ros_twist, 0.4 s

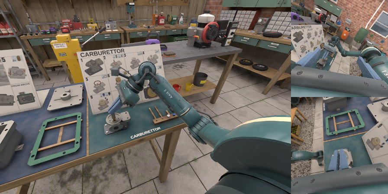R 467 -92 102, 9 72 -69, 99 -13 0, 4. L 414 144 354, 2 -99 -16, -97 -5 22, 110. Base. Camera 105 -42 430, 69 -39 -61, -49 -87 0

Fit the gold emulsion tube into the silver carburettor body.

right_twist: {linear: {x: 0.000, y: 0.000, z: -0.001}, angular: {x: 0.00, y: 0.00, z: 0.00}}
right_gripper: {position: 0.019}
left_twist: {linear: {x: 0.000, y: 0.000, z: 0.000}, angular: {x: 0.00, y: 0.00, z: 0.00}}
left_gripper: {position: 0.110}
cmd_vel: {linear: {x: 0.000, y: 0.000}, angular: {z: 0.000}}
